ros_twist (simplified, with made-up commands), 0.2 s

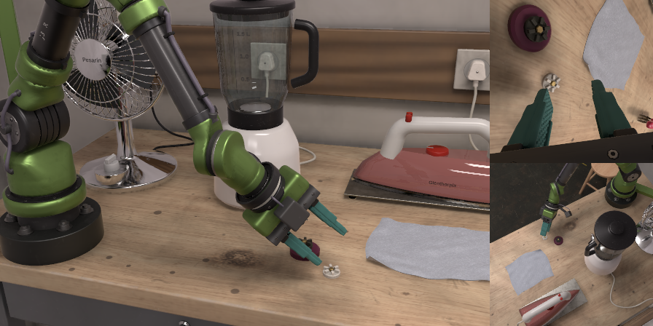R 389 -255 61, 68 0 -73, 73 11 68, 46. Camera 83 -937 496, 25 89 -38, 96 -28 -3

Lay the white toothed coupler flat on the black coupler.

twist: {linear: {x: 0.002, y: -0.003, z: -0.001}, angular: {x: 1.36, y: -0.01, z: -1.53}}
gripper: {position: 0.046}
